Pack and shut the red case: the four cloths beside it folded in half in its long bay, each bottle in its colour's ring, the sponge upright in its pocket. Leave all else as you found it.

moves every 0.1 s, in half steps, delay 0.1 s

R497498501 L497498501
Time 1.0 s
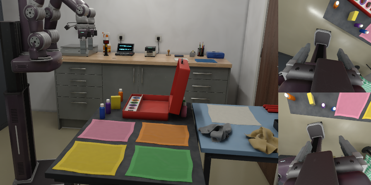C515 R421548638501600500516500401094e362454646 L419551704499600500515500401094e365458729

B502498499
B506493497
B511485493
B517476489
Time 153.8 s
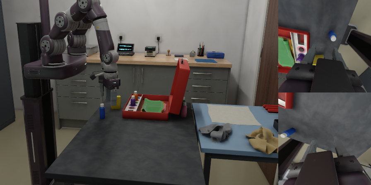C515 R467602570500600500546500411061e440481582 L454610622501600501401501513057e436490650

L463504479
L477502488
L489500496
hold
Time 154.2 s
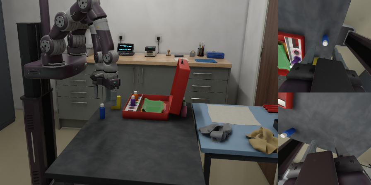C515 R467602570500600500546500411061e440481582 L448610618501600500401501513057e431491646

hold
L499498502
hold
L499500502
L497504501
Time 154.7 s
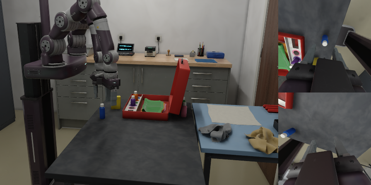C515 R467602570500600500546500411061e440481582 L448611618500600500401500513057e431491646

L497510501500500500497
L497518501
L499524502
L497530501
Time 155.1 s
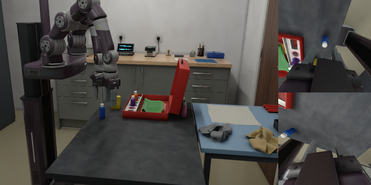C515 R467602570500600500546500411061e440481582 L448614618500600500401500513054e431493645

L497532501
L497534501
L499536504500500500497
L499538502
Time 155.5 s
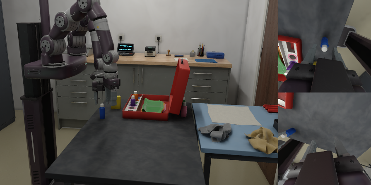C515 R467602570500600500546500411061e440481582 L447621618500600500401500513053e433498643

L499536502
L497534501
L497528501
L499520502
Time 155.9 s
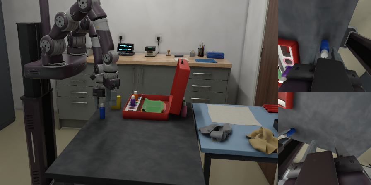C515 R467602570500600500546500411061e440481582 L447629618500600501401500513051e434507640

L499510502
hold
hold
L499498504500500500496
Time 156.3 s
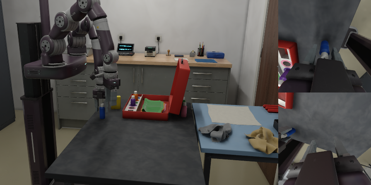C515 R467602570500600500546500411061e440481582 L448631618500600500401500513051e435508639

hold
L497498501500500500496
L497498501
L497498501500500500496
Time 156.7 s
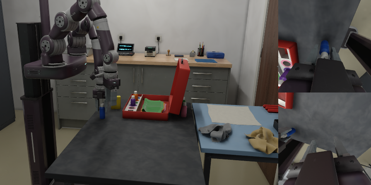C515 R467602570500600500546500411061e440481582 L447631618500600500401500513043e435508640

hold
L499498502498500499496
hold
L499498502500500500496
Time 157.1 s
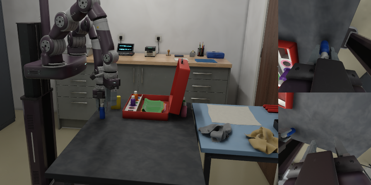C515 R467602570500600500546500411061e440481582 L448631618500600500401500513035e435508640

hold
L497500501500500500496
hold
L497500503500500500496
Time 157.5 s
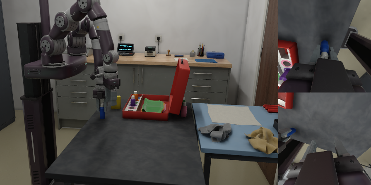C515 R467602570500600500546500411061e440481582 L448631618500600500401500513031e435508640

hold
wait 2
L499494502
L499486502
L501472503
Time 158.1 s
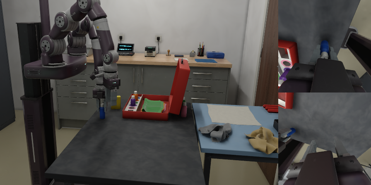C515 R467602570500600500546500411061e440481582 L447631618500600500401500513030e435508640

Re502500501 L503458503e500464506
L505444504
L506436506
L509430511
